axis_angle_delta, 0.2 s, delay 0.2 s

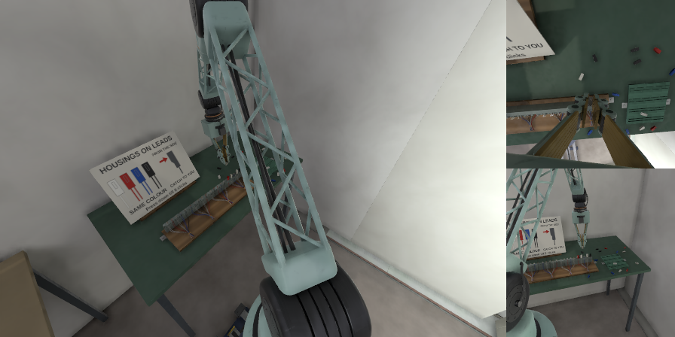R 724 -429 143, -13 -3 -99, -21 -98 6, 10. Camera 34 145 820, 49 -58 -64, -76 -64 0

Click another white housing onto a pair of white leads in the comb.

position: -3.6 6.6 -0.7; rotation: 0.17 0.91 0.38 24.3; gripper: 0.0
